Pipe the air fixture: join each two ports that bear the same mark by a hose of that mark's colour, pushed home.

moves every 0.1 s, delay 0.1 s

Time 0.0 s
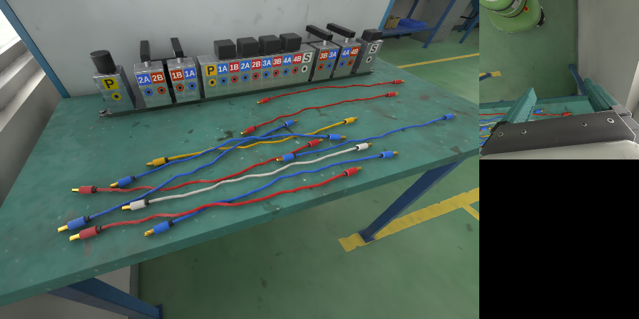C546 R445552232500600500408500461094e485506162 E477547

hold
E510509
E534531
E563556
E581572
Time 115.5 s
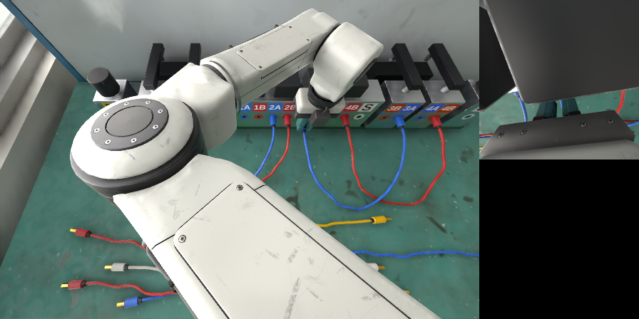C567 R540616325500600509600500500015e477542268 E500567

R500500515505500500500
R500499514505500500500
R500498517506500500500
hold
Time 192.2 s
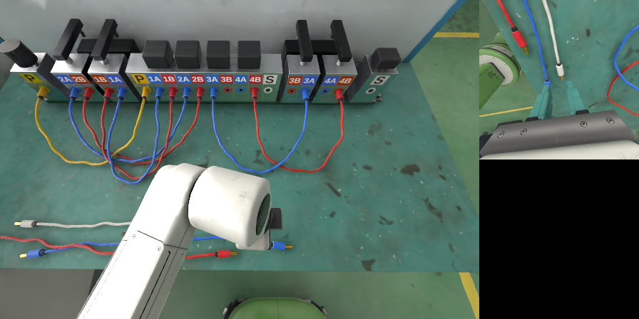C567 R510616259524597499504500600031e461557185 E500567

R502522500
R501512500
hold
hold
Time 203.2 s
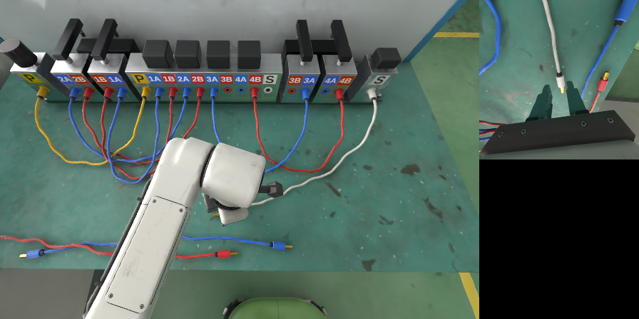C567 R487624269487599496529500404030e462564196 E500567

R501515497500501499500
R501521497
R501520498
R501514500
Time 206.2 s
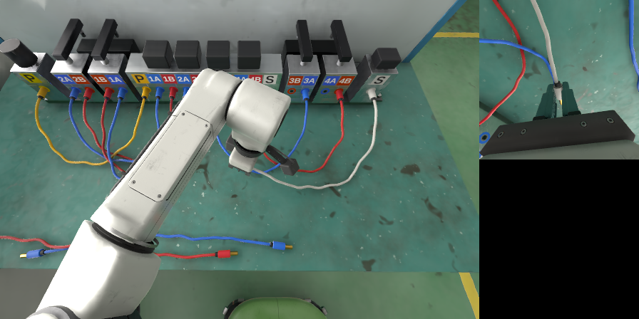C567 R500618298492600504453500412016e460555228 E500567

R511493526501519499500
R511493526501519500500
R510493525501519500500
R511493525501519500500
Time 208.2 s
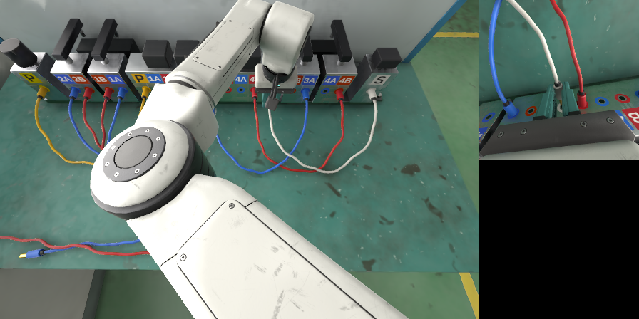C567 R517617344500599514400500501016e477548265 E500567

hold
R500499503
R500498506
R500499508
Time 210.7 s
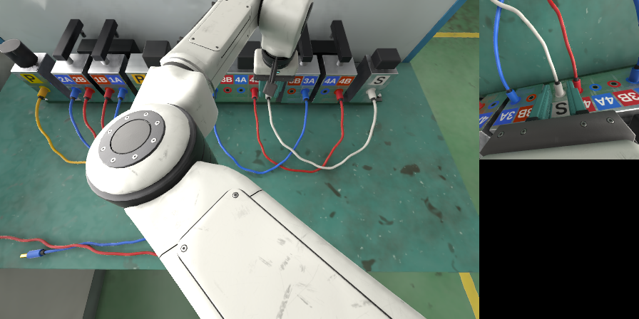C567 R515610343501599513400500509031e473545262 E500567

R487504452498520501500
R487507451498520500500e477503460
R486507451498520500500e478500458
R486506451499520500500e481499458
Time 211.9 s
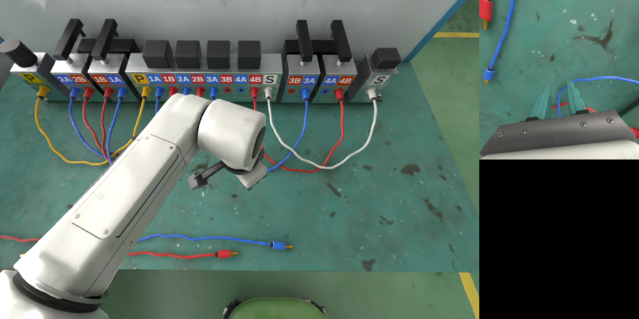C567 R498617283509599506443500582031e454543206 E500567

R487506452500519499500
R487506452500519499500
R486506453500520499500
R486506453500520499500
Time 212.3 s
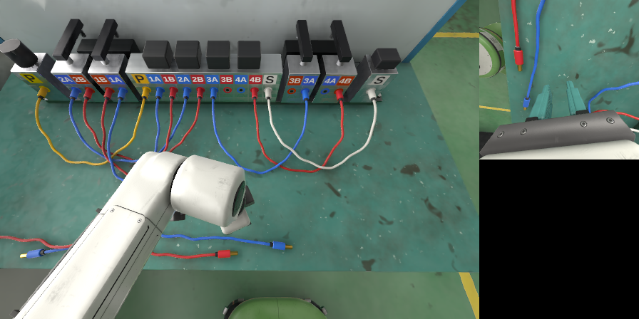C567 R493620262511599504468500595031e456538185 E500567

R487507455500519498500
R490509463500515498500
R493510474500511499500
R496507486500506500500
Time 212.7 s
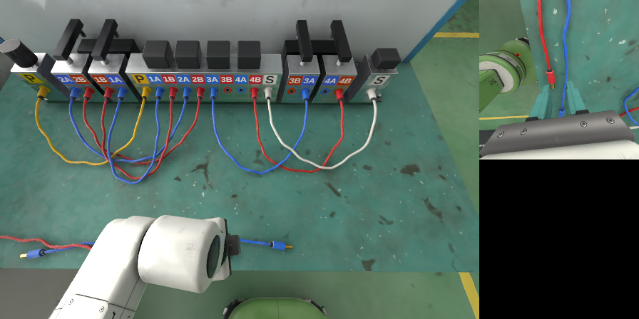C567 R488623245514599501492500600031e460535170 E500567

hold
hold
hold
R499509501
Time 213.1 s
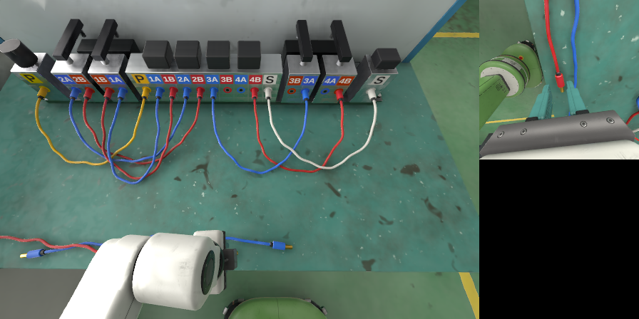C567 R487625243514599501495500600031e461535169 E500567

R498519502500499500500
R499522502
R500518501
R500510500
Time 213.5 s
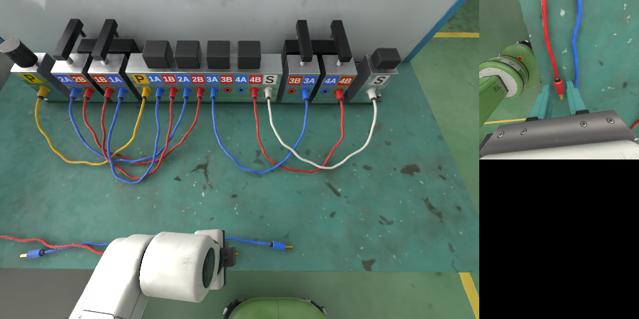C567 R487632244514599501494500600031e461540170 E500567

hold
R500500500
R500500500500500500470
hold
hold
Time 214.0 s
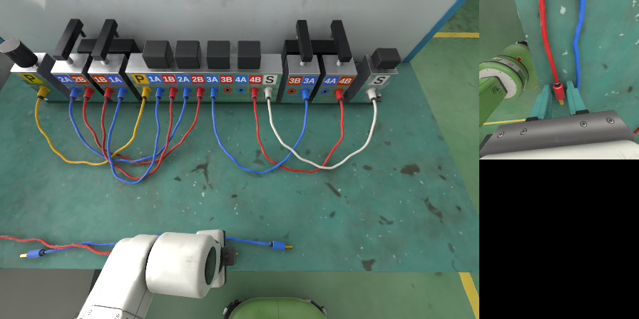C567 R487634244514599501494500600031e461541170 E500567

hold
hold
hold
hold
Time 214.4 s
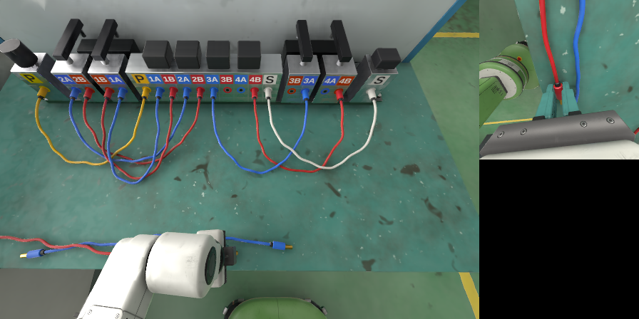C567 R487633244514599501494500600016e461541170 E500567

hold
R500497500
R501486502500499501500
R503476506500497501500
R510476519500491501500
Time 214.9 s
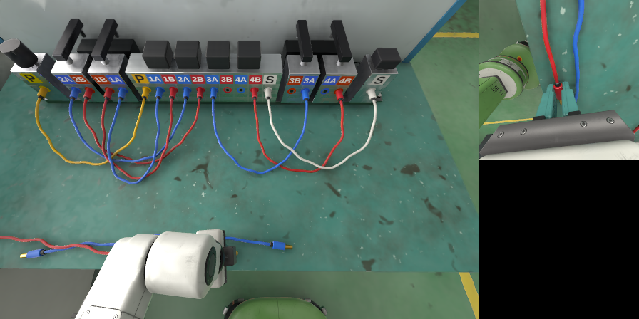C567 R487630245513599501493500600016e461538171 E500567

R516482532499486501500
R521488541499482501500e487509542
R522490542499481501500
R522492542500481501500
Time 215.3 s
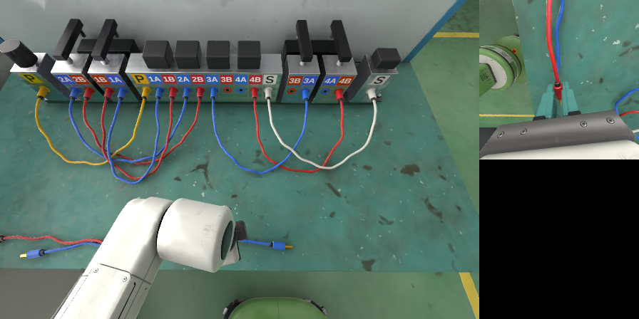C567 R494623258512599502472501596016e456541186 E500567

R521492541500481501500
R521492541500481501500
R521491542500481501500
R521491542500481501500
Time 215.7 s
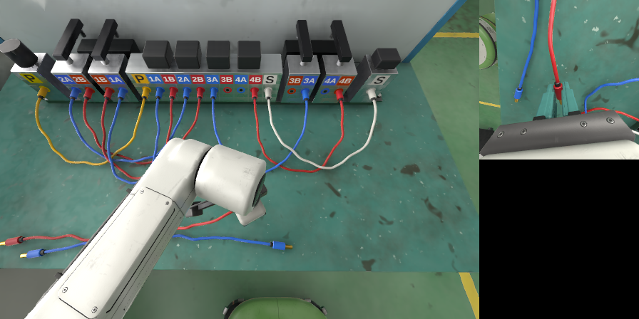C567 R503619276509599505447501585016e455547206 E500567

R521492541501481500500
R521492541501481500500
R521492542501481500500e510505548
R521491542501481501500e511501548
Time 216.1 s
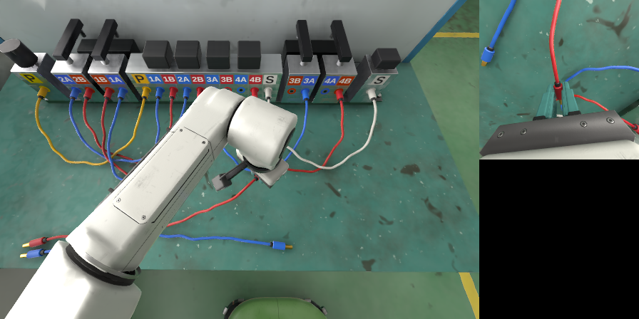C567 R511616293507599507426500567016e458551226 E500567

R521491541501481500500
R521492541501481500500
R522492541501481500500
R522491541501481500500
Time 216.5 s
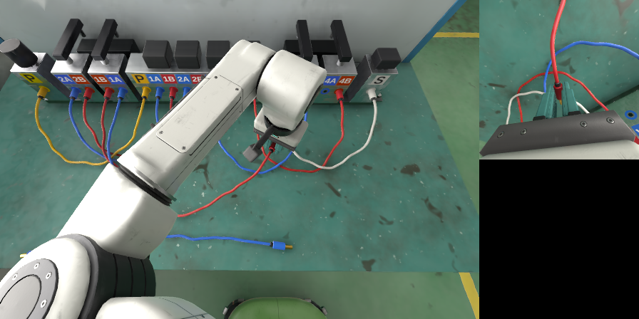C567 R520612311504599510410500544016e465552245 E500567

R521491541502481500500e521497540
R520492541502481500500e522496538
R520493542502482499500e525497537
R519503541501483499500e526500533
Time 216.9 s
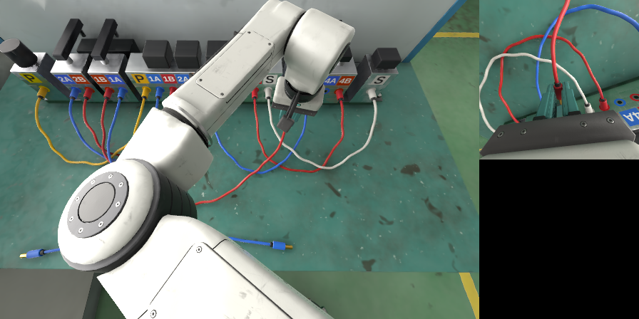C567 R529609328501599512402499518016e475551261 E500567

R516513539502486499500e526504528
R510520529502492500500e521509518
R503521517501497500500
R500514507
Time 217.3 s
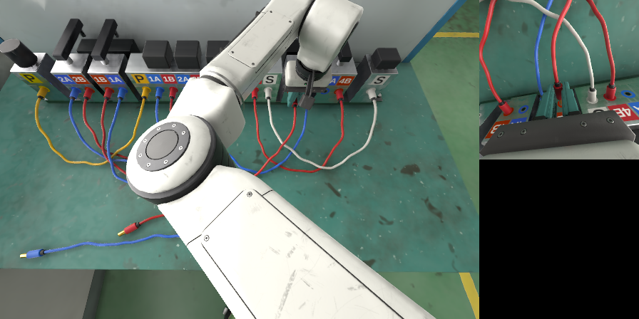C567 R535615342500599514400500501016e484554270 E500567

hold
hold
hold
R500499502
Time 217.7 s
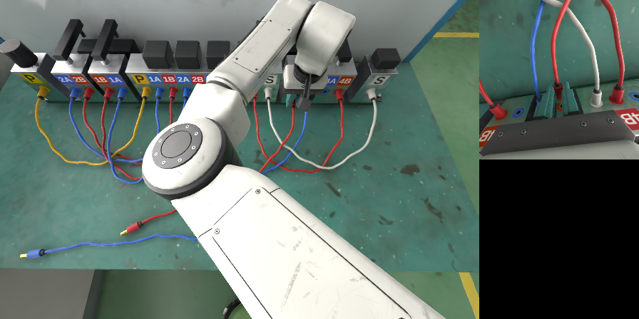C567 R535617344500599514400500501016e484554270 E500567

R501499504
R501499507
R500500509
R500500509
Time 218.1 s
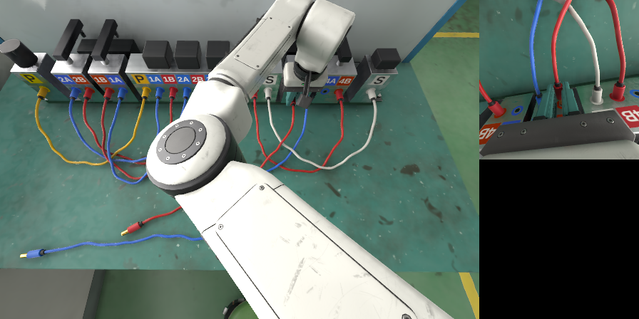C567 R535617346500599514400500501016e486554272 E500567

R500499509
R500499512502500500500
R500498514505499500500
R500498513506499500500
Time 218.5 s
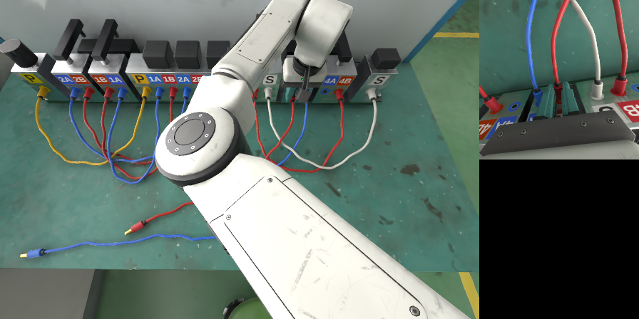C567 R535617349500599514400500500016e487554274 E500567

R500497516506500500500
R500497516506500500500
hold
hold
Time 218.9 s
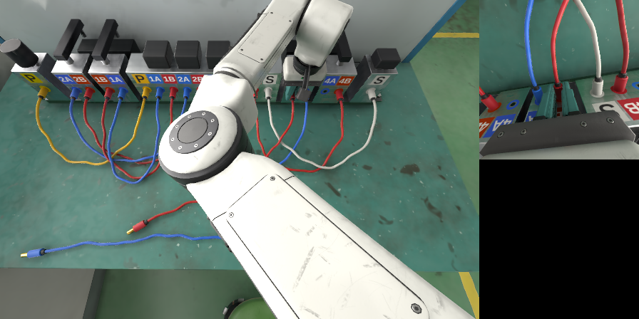C567 R535617351500599515400500500016e488554274 E500567

R500498505502500500500
R500499500500500500511
R500499499499500500500
hold
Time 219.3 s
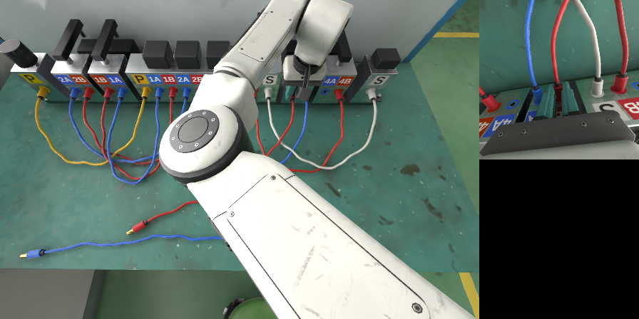C567 R535617350500599513400500500018e488554274 E500567

hold
R500498499501500500504
R498487495e493492498
R495476490500497500500e488488495
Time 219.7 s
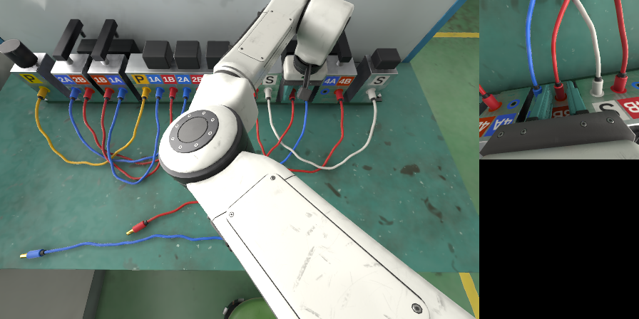C567 R535615349500599514400500500031e487553274 E500567

R484478481499491499500e481491487
R474489474498485499500
R467499471497481500500
R467503471498480500500
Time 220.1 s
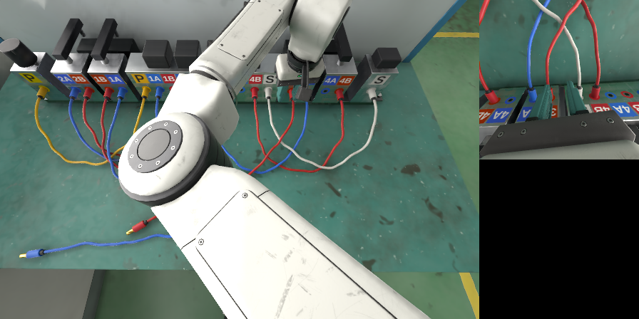C567 R525609340498599512402500481031e478551266 E500567

R467505471498480500500
R467504471498480500500
R467504471498481500500e482503470
R467505471498481500500
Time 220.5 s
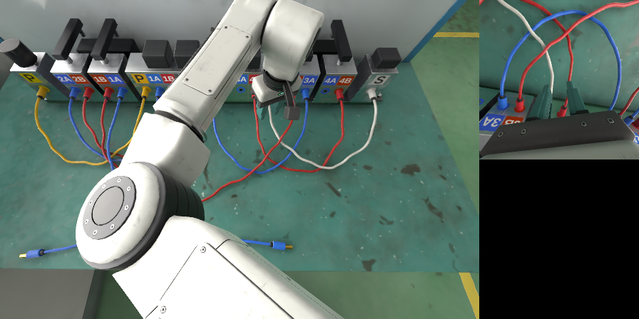C567 R511611328495600508411500454031e470554253 E500567

R467505471498480501500
R467505471498480501500
R467504472499481501500
R467504471499481501500e488501468
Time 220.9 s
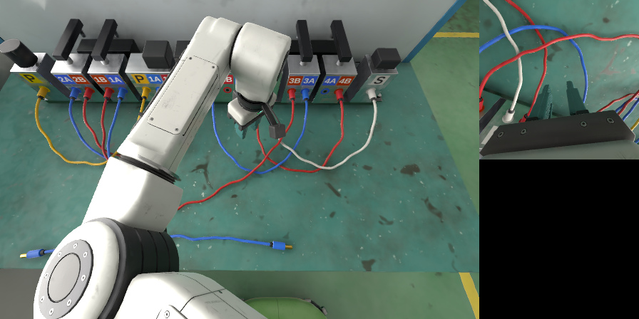C567 R497614315492600505428498431031e464557239 E500567

R467504471499480502500e490501469
R467504471499480502500e492503469
R467504471499481502500
R467504471499481502500
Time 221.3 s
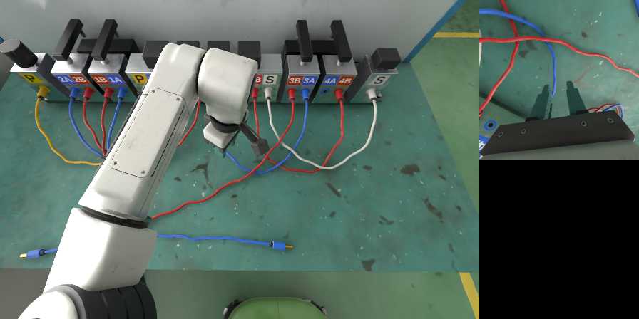C567 R483615303489599501451496413031e461558225 E500567

R467504472500480502500
R467504472500480502500
R467504471500481502500e498501471
R467504471500481503500e499500473
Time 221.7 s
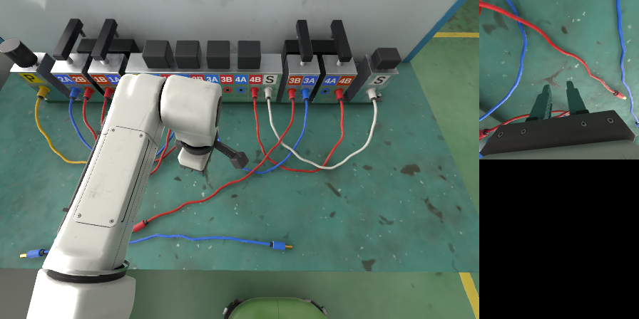C567 R469617291487599498478495403031e460560212 E500567

R467504472500481503500e500501473
R467505472500480503500e501502474
R467505471500480503500
R467504471501481504500
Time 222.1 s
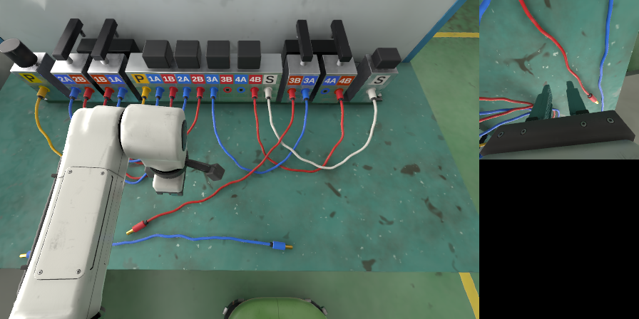C567 R455619279484598493507494400031e460560200 E500567

R467504471501481504500
R467504472501481504500
R467504472501481504500e504500479
R469504473501482504500e503499482
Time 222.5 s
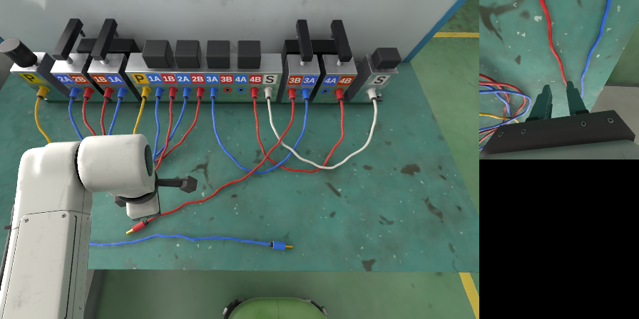C567 R441621267481598490534497406031e462562191 E500567

R475506478501485503500e504501486
R482509484501489502500
R490507491
hold
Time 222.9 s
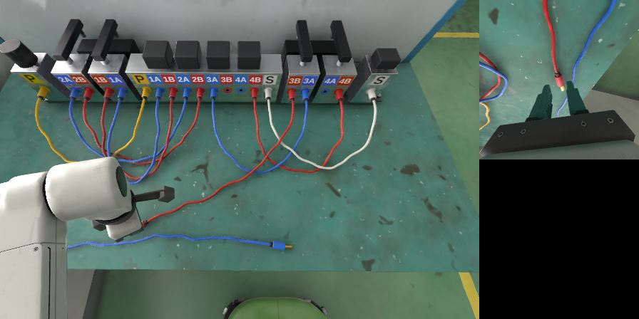C567 R433625260479597488549500413031e463563186 E500567

R500499500500500501500
R501499501
hold
hold
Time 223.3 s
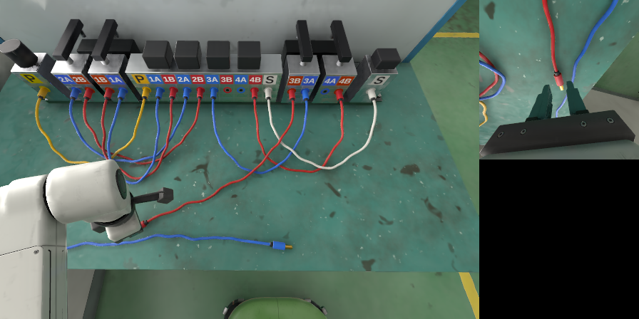C567 R433624260479597488549500413031e463563186 E500567

hold
R501510499500497500500
R501519499500495499500
R501522500500496499500
R500517500500498500500
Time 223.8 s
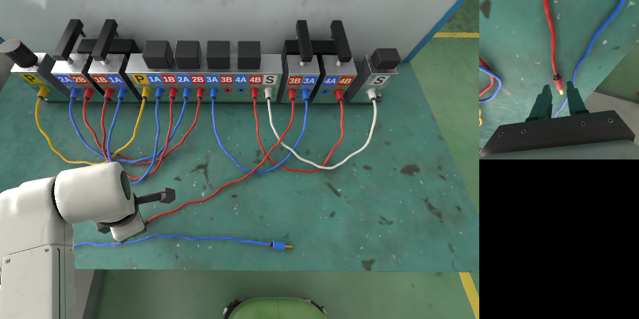C567 R433630260480597487553500415031e465566187 E500567

R500510500
hold
hold
R500500500500500500470
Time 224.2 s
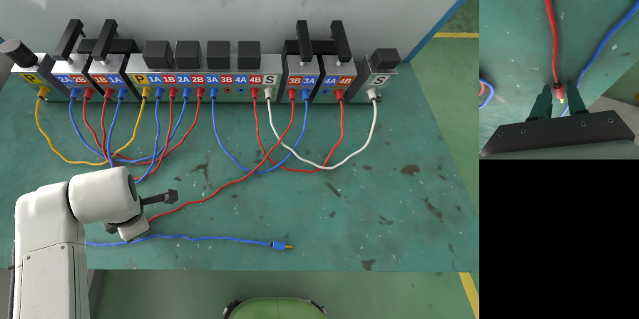C567 R433633260480597487554500416031e466568188 E500567

hold
hold
hold
hold
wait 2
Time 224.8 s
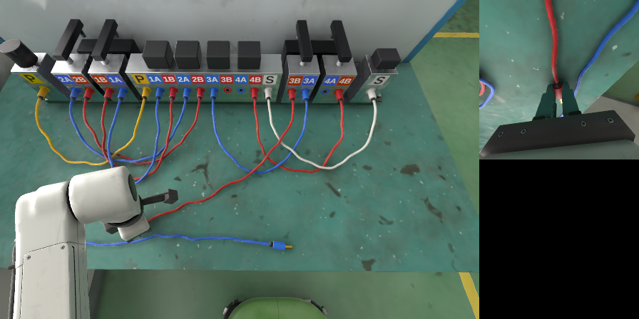C567 R433633260480597487554500416016e466568188 E500567

hold
R501497500
R502486502500501500500e495491499
R503475505500504499500
R508476513500510498500
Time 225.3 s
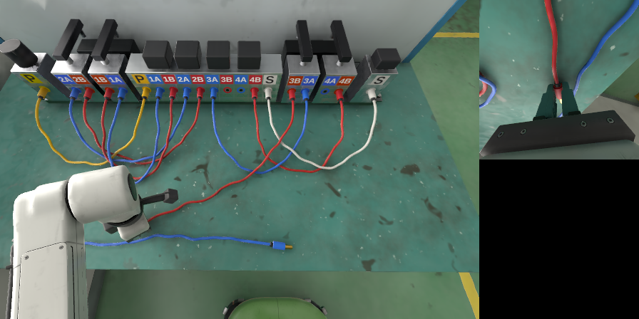C567 R434630261480597487553500415015e464565188 E500567

R514483520500515496500
R517490524499518496500
R517493525500519496500
R517494525500520497500
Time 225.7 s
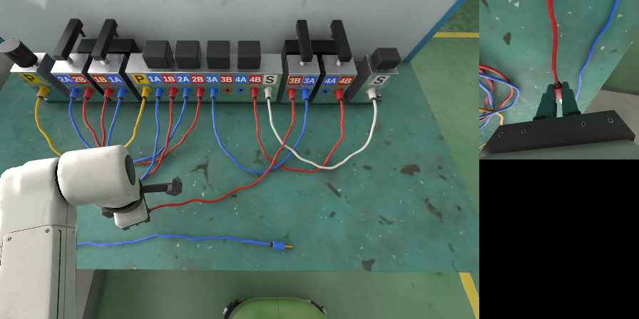C567 R439623269482598491533497406015e462562193 E500567

R517494525500520497500e495494516
R517494525501519497500e495493517
R516494525501519497500e495493517
R517494525501519497500
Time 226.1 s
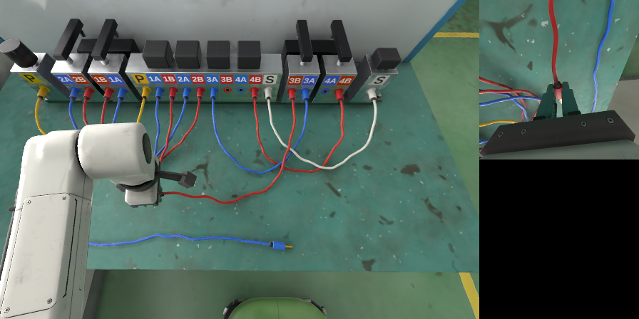C567 R446621280485599496505497400015e460559200 E500567

R518494525501519498500
R517494525501519498500
R516494525501519498500
R517494525501519498500
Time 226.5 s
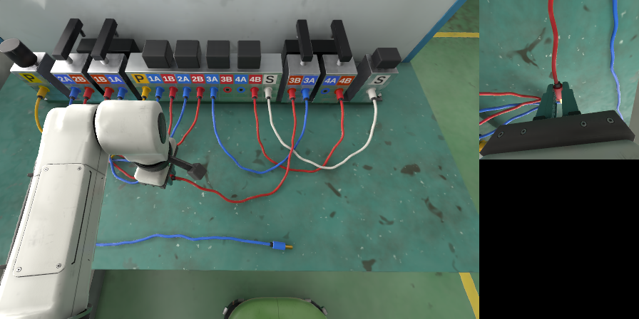C567 R454618290488599501477498403015e459558208 E500567

R517494525501520499500
R517494525502520499500e499493519
R517494525502519499500
R517493524502519500500
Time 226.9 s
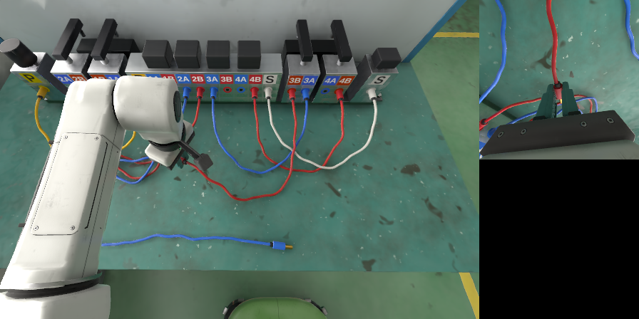C567 R461616301490599506450500413015e458556216 E500567

R517494525502519500500
R516493525502519500500
R516494525502519500500
R517494525502519500500
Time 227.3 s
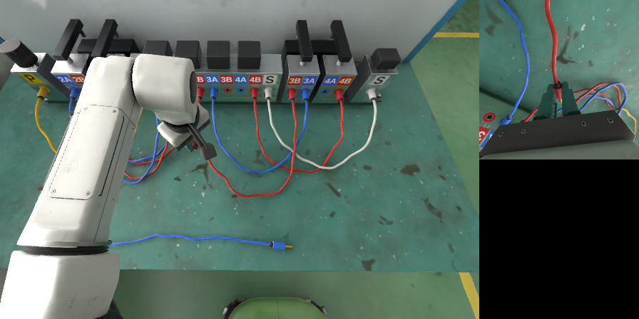C567 R468613311493599511428502431015e459554224 E500567

R518494525502520500500e502493520
R517494524503520501500
R517493524503519501500
R517493525503519501500
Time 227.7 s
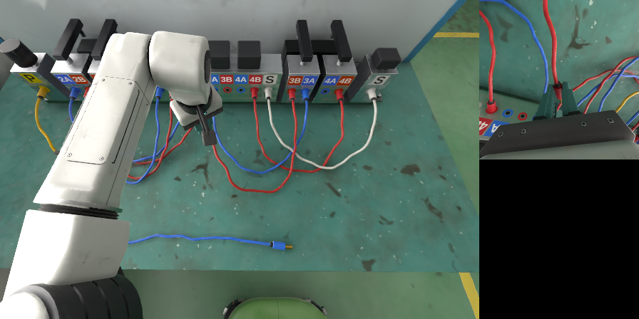C567 R475611322496599516411504454015e460552233 E500567

R517494525503519502500
R517495525503519502500
R517496526503519502500
R516503528503518502500e509497523
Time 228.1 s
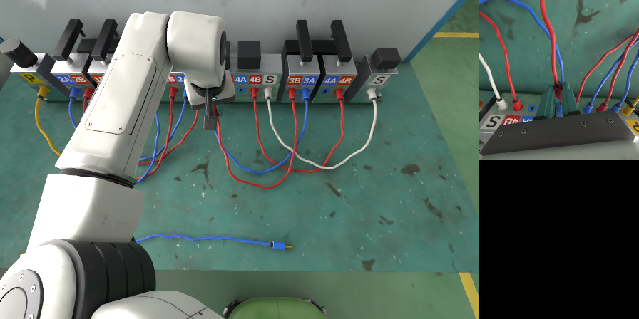C567 R482609333499598520402503481015e463551242 E500567

R514512528503516502500
R509519523503510502500
R504521516502504501500
R501514508
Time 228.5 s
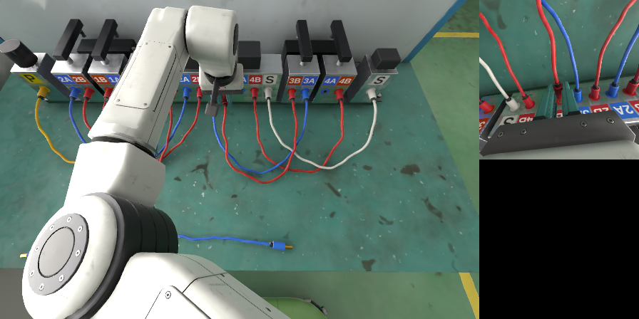C567 R487614343500597524400500500015e468553249 E500567

R500505502500500500500
hold
hold
hold
R500500503
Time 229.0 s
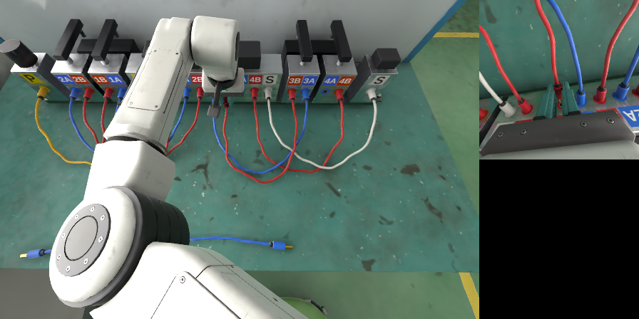C567 R487617344500597524400500500015e468554250 E500567

R501500506
R501499509
R501499509
R500499509
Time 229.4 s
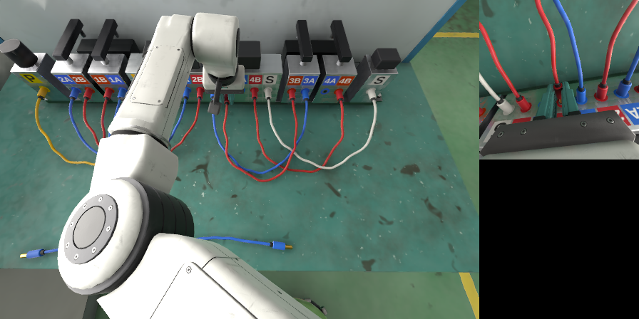C567 R487617348501597524400500501015e470554253 E500567

R500499510
R500498512502500501500
R500498514505500501500
R500497513506500500500
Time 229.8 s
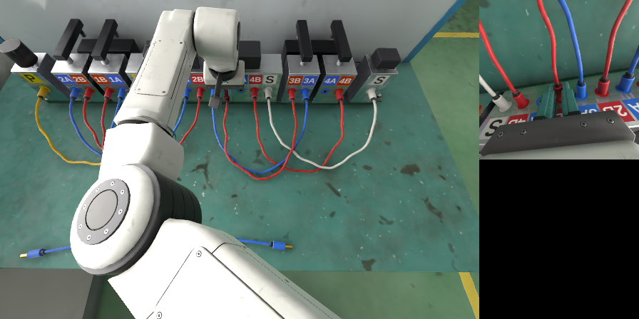C567 R487617350500597524400500501015e471553256 E500567

R500496517507500500500
hold
hold
R500496512
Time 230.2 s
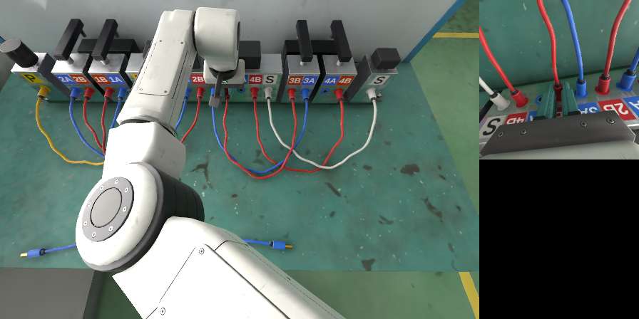C567 R487617352500597525400500501015e472554256 E500567

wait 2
R500497506502500500500e499496501
R500498501500500500512
R500499500500500500500
R500499500
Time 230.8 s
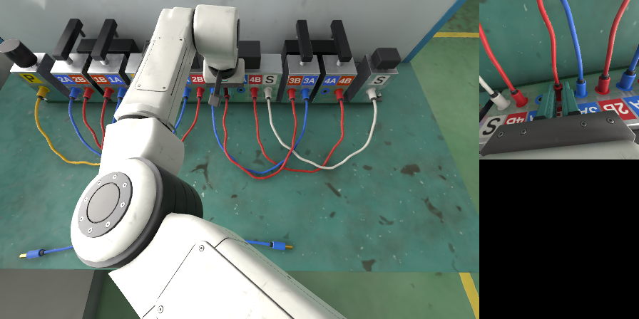C567 R487617351500597523400500501015e472552257 E500567

hold
hold
hold
R500498499500500500503
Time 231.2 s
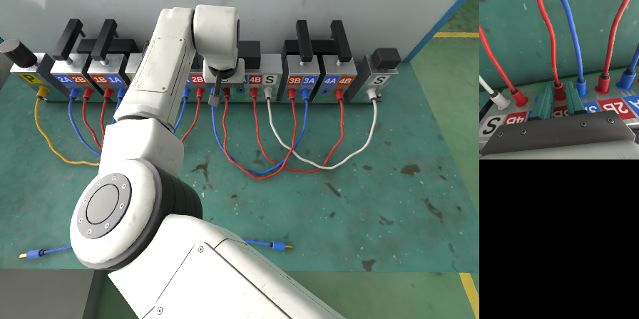C567 R487617351500597524400500501027e472552256 E500567

R501488495
R502477490500502500500
R505479478499508501500
R509489467498514502500e485494478
